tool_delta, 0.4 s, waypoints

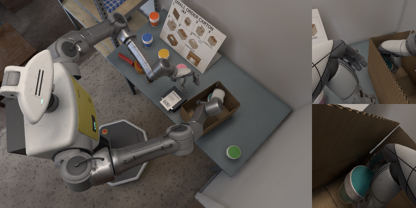R 260 1290 455, 4 100 6, 45 -7 89, 44, tips 12 9 134, 16 91 135, 7 49 68, -11 46 61. L 115 1174 490, 30 84 -46, -82 -2 -57, 64, tips 12 -11 134, 25 -91 136, 7 -91 135, -12 -91 131. Base. Camera 1374, -7 95 32, 100 7 0

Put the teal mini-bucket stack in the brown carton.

R499500503500500500502t500499500i500501500m500499500r500499500 L500500500500500500501t500500500i500500500m500500500r500500500 B500500500
